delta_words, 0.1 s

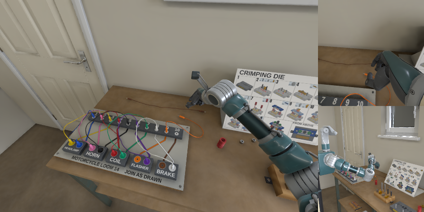R 139 447 487, -52 84 18, 45 9 89, 11, tips 17 29 106, 18 66 108, 6 43 74, -10 40 66, -21 39 59. Base. Camera 1430, 0 69 72, 100 0 0

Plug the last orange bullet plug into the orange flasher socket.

R right 5 down 53 away 7 tipaway 0 open 1t500500500i500500500m500500500r500500499l500500500 B500500500
